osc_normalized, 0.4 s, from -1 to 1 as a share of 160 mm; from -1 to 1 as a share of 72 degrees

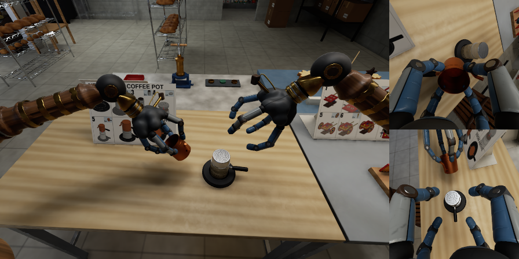R 555 -137 256, 1 62 -79, 55 -66 -51, 102, tips 0 -61 179, 61 0 179, 0 60 179, -61 0 179. L 557 111 170, 0 -57 -82, 31 -78 54, 70, tips 0 44 178, 45 0 178, 0 -45 178, -45 0 178. Base. Camera 118 4 681, 71 4 -70, 5 -100 0

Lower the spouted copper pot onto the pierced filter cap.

[0.037, 0.080, 0.053, 0.209, -0.061, 0.058, -0.04, 0.000, 0.000, 0.000, 0.000, 0.000, 0.000, 0.000, 0.000, 0.000, 0.000, 0.000, 0.000, 0.018, -0.148, 0.179, -0.222, 0.048, 0.055, 0.44, 0.000, 0.000, 0.000, 0.000, 0.000, 0.000, 0.000, 0.000, 0.000, 0.000, 0.000, 0.000, 0.000, 0.000, 0.000]
